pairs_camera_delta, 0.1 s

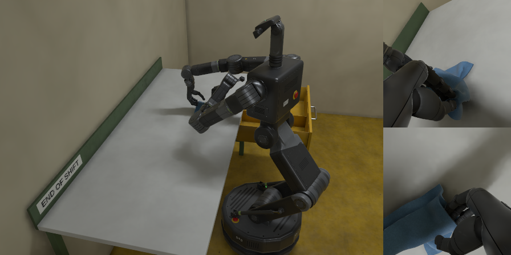R 59 -169 2155, 78 50 37, -62 67 41, 35, tips 15 22 124, 21 73 125, 4 72 125, -13 71 122, -28 73 109. L 180 -169 2050, 1 79 61, 48 53 -70, 1, tips 15 -36 125, 20 -52 126, 4 -52 125, -13 -47 122, -28 -49 109. Base. Camera 1932, -5 -83 -56

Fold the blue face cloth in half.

R: position x=+7 y=+3 z=-3 rotation rx=+0.4 ry=+2.1 rz=-3.1 grip=-4 thumb thumb_x=+0 thumb_y=+2 thumb_z=-1 index index_x=+0 index_y=-1 index_z=+0 middle middle_x=+0 middle_y=-1 middle_z=-1 ring ring_x=+0 ring_y=-2 ring_z=+0 little little_x=+0 little_y=+0 little_z=+0 | L: position x=+0 y=+0 z=-1 grip=-1 thumb thumb_x=+3 thumb_y=-24 thumb_z=-10 index index_x=-1 index_y=+15 index_z=-6 middle middle_x=+0 middle_y=+6 middle_z=-3 ring ring_x=+0 ring_y=+0 ring_z=+0 little little_x=+0 little_y=-1 little_z=+0 | base forward=+0 left=+0 turn_left=+0.0
